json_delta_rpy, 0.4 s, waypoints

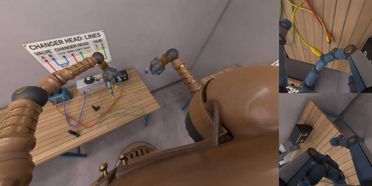R 648 -405 229, 52 19 -83, -85 13 -50, 0, tips 0 27 137, 30 0 179, 0 -23 93, -29 0 179. L 706 -99 146, -21 -26 -94, 60 73 -33, 0, tips 0 8 163, 115 0 177, 0 -9 163, -120 0 176. Base. Camera 103 -35 809, 52 -25 -81, -44 -90 0

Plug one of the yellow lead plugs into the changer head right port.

{"right": {"position": {"x": -12.8, "y": 96.1, "z": -6.2}, "rotation": {"roll": 8.5, "pitch": -2.8, "yaw": -0.6}, "thumb": {"thumb_x": 0.0, "thumb_y": 6.8, "thumb_z": -15.0}, "index": {"index_x": -0.1, "index_y": -0.1, "index_z": -0.3}, "middle": {"middle_x": 0.0, "middle_y": 0.9, "middle_z": 10.5}, "ring": {"ring_x": -0.5, "ring_y": 0.0, "ring_z": -0.1}}, "left": {"position": {"x": -4.8, "y": 36.4, "z": 1.5}, "rotation": {"roll": -7.2, "pitch": 5.9, "yaw": 13.3}, "thumb": {"thumb_x": 0.0, "thumb_y": -13.0, "thumb_z": -12.0}, "index": {"index_x": -1.6, "index_y": 0.0, "index_z": 0.6}, "middle": {"middle_x": 0.0, "middle_y": 20.5, "middle_z": -18.5}, "ring": {"ring_x": 4.0, "ring_y": 0.0, "ring_z": 1.5}}, "base": {"forward": -0.1, "left": 0.0, "turn_left": 0.0}}
